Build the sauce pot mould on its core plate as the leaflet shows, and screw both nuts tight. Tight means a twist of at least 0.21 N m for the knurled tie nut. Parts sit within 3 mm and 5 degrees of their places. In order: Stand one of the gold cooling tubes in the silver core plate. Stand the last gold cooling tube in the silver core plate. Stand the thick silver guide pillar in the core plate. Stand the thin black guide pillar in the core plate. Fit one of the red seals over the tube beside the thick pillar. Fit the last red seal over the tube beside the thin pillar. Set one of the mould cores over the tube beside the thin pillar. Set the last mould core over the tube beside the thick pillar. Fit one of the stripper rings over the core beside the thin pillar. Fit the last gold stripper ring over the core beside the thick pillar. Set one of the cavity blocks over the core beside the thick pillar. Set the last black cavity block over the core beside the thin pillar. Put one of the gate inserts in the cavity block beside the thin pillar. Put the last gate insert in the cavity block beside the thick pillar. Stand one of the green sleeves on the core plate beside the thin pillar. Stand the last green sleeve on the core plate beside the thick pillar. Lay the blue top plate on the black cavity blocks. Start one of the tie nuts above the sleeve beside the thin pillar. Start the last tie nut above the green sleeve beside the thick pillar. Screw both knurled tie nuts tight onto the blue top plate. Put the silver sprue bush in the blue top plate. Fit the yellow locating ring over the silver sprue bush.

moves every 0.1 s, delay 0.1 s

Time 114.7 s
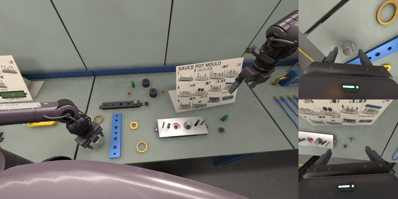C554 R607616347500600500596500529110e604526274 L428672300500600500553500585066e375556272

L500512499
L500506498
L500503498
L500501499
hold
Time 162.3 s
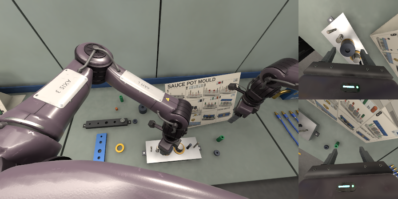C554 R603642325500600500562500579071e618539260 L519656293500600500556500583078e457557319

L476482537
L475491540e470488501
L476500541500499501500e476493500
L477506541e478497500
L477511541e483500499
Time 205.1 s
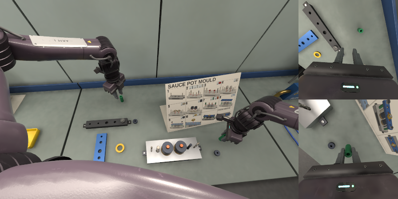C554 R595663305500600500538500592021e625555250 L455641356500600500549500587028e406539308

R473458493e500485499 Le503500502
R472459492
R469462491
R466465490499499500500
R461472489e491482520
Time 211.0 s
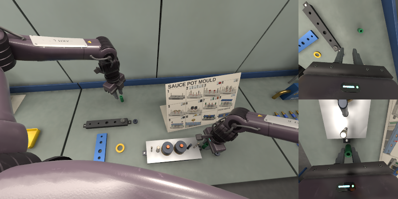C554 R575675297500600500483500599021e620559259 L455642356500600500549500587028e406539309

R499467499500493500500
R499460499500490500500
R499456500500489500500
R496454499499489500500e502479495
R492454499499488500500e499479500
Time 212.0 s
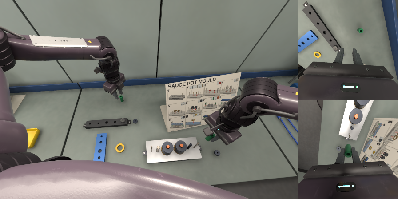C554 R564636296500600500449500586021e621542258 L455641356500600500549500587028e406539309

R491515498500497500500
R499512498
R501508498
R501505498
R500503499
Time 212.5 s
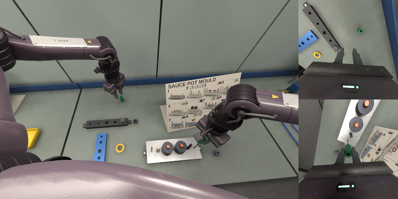C554 R558643295500600500444500583021e618545263 L455641355500600500549500587028e406539308

hold
hold
hold
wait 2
R500500499
R500501499
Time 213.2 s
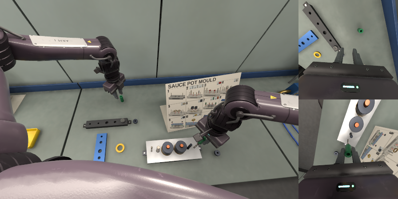C554 R558644295500600500444500583021e618546263 L455641356500600500549500587028e406539309

R500503499
R500504499
R500504499
R500504499
R500504498
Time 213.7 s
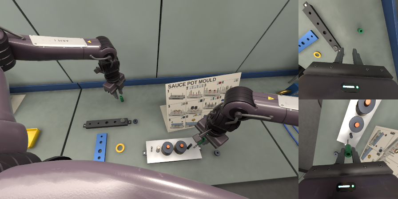C554 R558646295500600500444500583021e618547264 L455641356500600500549500587028e406539309

R500503498
R500503499
R500504499
hold
hold
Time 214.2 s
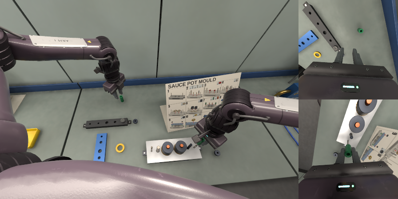C554 R558648295500600500444500583021e618548264 L455641356500600500549500587028e406539309

hold
R500504499
R500510499
R500515499
R501519499501500500500e497506506
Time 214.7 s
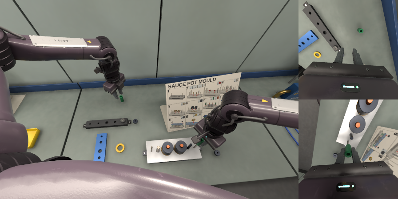C554 R558651295500600500444500583021e617549265 L455641356500600500549500587028e407539309

R500524499
R500527499
R500523499
R500516499
R500510499
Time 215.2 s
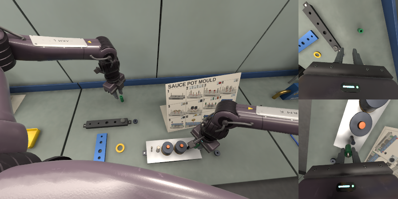C554 R558664295500600500444500583021e615555268 L455642356500600500549500587028e407539309

R500506499
R500503499
R500501499
R500500499
R500500499
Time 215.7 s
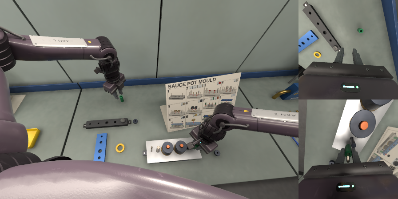C554 R558668295500600500444500583021e615557268 L455642356500600500549500587028e406539309

hold
hold
R500499499500500500513 L500499499500500500516
hold
hold
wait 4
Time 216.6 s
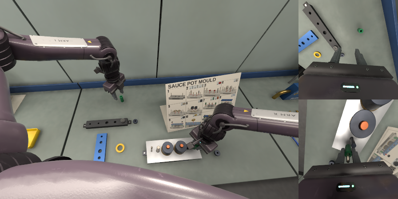C554 R558668295500600500444500583021e615557268 L455642356500600500549500587044e407539309

hold
hold
hold
R500498499 L500500499
R500491498 L499504504
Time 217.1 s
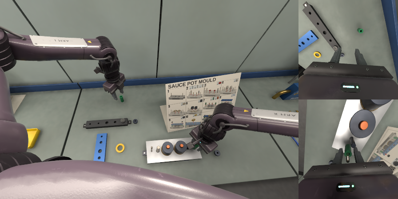C554 R558668295500600500444500583034e615557268 L455642356500600500549500587044e407539309

R501481499 L497509511500499500500
R504471502 L495515518
R509464505 L494520524501498500500
R520463508 L493525527501497500500e518524511
R532466510e513480477 L493528527500498500500
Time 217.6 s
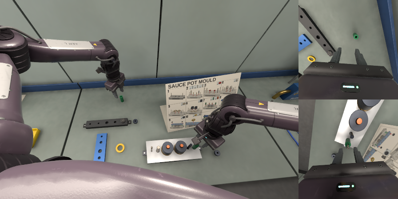C554 R562653297500600501444499583034e618551264 L452650366500600500546500589044e412543312

R541474510e513485473 L494527520500498500500
R547483509e512491473 L497524513
R550490507 L498519505501499500500
R551493506 L500512501
R551497505 L499508499
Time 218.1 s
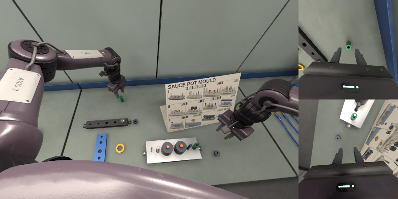C554 R586643303499600500444500583034e625545248 L450664374500600500544500590044e420554316

R549498507 L499503499
R544498507
R537498506
R527498504
R517498503 L499499499
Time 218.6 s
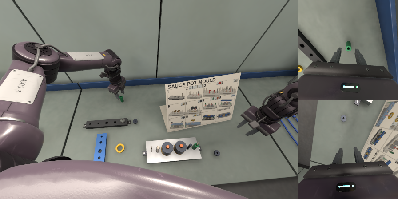C554 R610642307499600500444500583034e628546240 L450666374500600500544500590044e421556316

R508498501
hold
hold
hold
hold
hold
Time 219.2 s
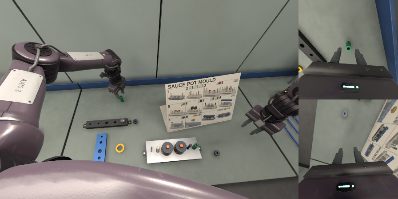C554 R614642308500600500444500583034e628546239 L450665374500600500544500590044e421556316

R498499499 L500499498
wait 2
R499499499
hold
L499501499
L499506499
L499511499
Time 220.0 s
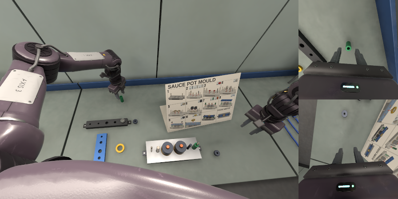C554 R613642308500600500444500583034e628546240 L450666374500600500544500590044e421556316

L499515500
L499518499
L499515499
L499509499
L499505499
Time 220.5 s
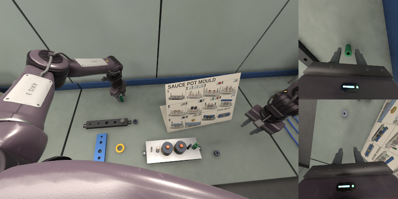C554 R613642308500600500444500583034e628546239 L450674374500600500544500590044e424562317

hold
L499500498
hold
L499500499
hold
hold
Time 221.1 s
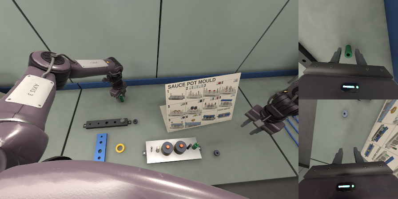C554 R613642308500600500444500583034e628546240 L450676375500600500544500590044e425563317

hold
L499499498500500500466
hold
hold
hold
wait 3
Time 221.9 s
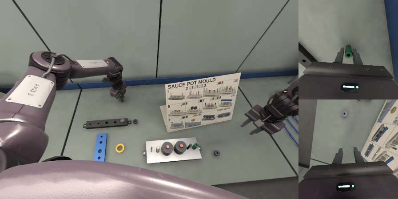C554 R613642308500600500444500583034e628546240 L450676374500600500544500590022e425563317

hold
L500495497
L502489493
L506483486500499500500
L510480475
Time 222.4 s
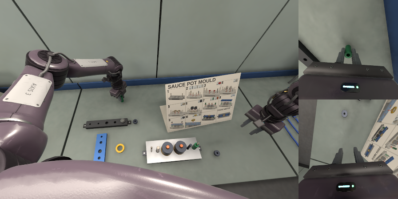C554 R613642308500600500444500583034e628546239 L450674373500600500544500590021e423561316

L514477467500499500500
L517474462500498500500
L518471462499498500500
L518469464e490484496
Re498497505 L519469465499499500500e495484498
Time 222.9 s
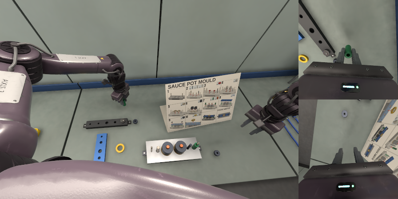C554 R613642308500600500444500583034e628546240 L459660356500600501541499591021e411553313

L520470465499498500500
L521471465
L523474463500498500500
L524479461
L525484459499499500500
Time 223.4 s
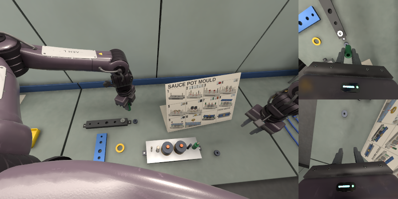C554 R613642308500600500444500583034e628545240 L471644337500600501538499592021e408545311

L526488459499499500500
L526492458499498500500e522494509
L526496457e529488510
L525498456500499500500e532491510
L525499456500498499500e534499509
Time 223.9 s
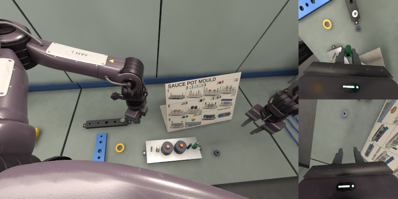C554 R613641308500600500444500583034e628545240 L486638314500600500536500593021e418541315

L524501456
L522502459499499500500e537501508
L518503465500499500500e540494504
L512507476500499500500e529498502
R499499499 L505511488e514506501
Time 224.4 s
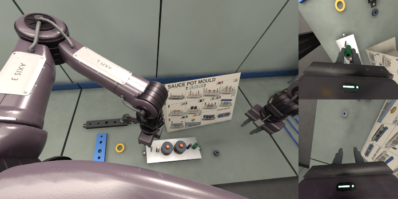C554 R613642308500600500444500583034e628545240 L500639292500600500533500594021e439541320

L500511495e505509501
L498508499e501506501
L499505500e500503501
L499503499e502502500
hold
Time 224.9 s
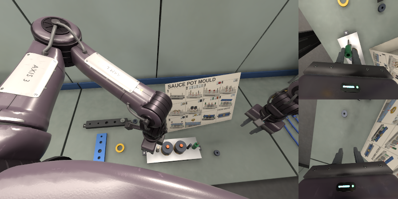C554 R613641308500600500444500583034e628545240 L501644289500600500533500594021e443543320

hold
hold
hold
hold
hold
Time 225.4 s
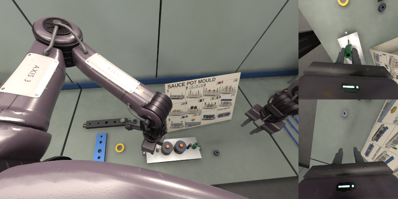C554 R613642308500600500444500583034e627545240 L501645289500600500533500594021e443543320

hold
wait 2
L498500500
L498501500
L498502499
L499503499
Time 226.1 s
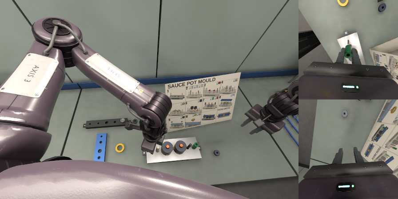C554 R613642308500600500444500583034e627545240 L501645290500600500533500594021e443543320

L499504499
L499504499
L498504499
L498504499
L499504500
